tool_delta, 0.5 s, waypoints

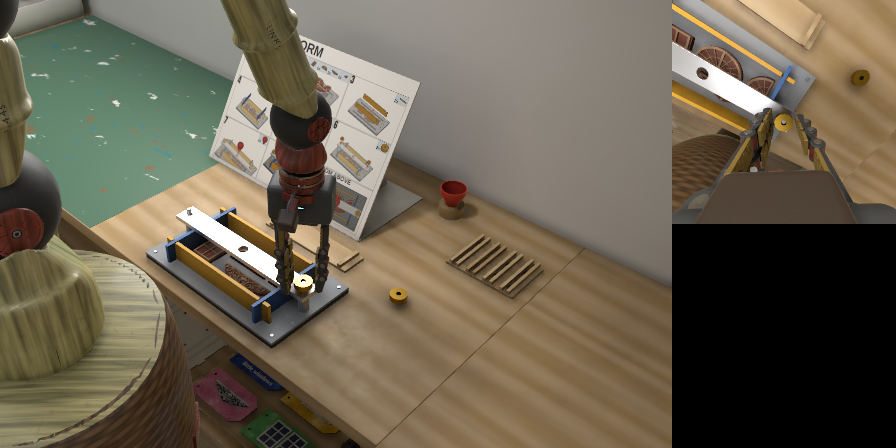R -42 755 864, 0 100 0, 99 0 -16, 37. Base. Camera 834, 1 60 80, 100 -1 0

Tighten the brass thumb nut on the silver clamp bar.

R500500500500500499482 B500500500
